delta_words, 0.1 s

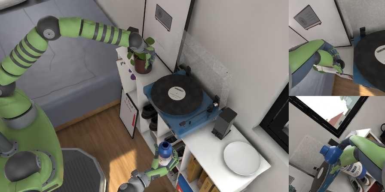R 56 1005 467, 23 10 97, 97 0 -23, 61, tips 14 5 148, 22 80 144, 6 82 144. L -9 964 964, -3 100 -7, -50 -7 -86, 32, tips 15 -18 147, 24 -66 143, 5 -65 144. Camera 1158, -2 79 61, 100 3 0

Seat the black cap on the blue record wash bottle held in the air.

R left 40 down 7 away 17 ccw 8 close 14t503524501i498477495m500486497 L left 15 up 8 near 46 ccw 15 tipleft 1 close 15t505462497i496523491m500513494
